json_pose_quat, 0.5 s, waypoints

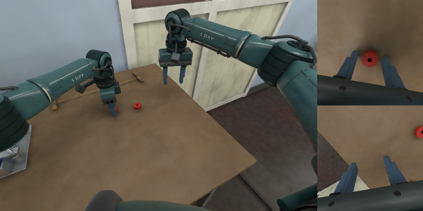R 578 -229 117, -1 0 -100, 17 99 0, 52. L 595 19 20, -1 -1 -100, 100 1 -1, 48. Base. Head -17 43. Camera 109 -24 456, 70 -22 -68, -29 -96 0
{"right": {"position": [0.578, -0.229, 0.117], "rotation": [0.003, -0.084, -0.996, 0.000], "gripper": 0.052}, "left": {"position": [0.595, 0.019, 0.020], "rotation": [0.000, 0.703, 0.711, -0.004], "gripper": 0.048}, "base": [0.000, 0.000, 0.000], "head": [-0.299, 0.749]}

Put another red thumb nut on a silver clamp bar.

{"right": {"position": [0.578, -0.229, 0.118]}, "left": {"gripper": 0.018}}
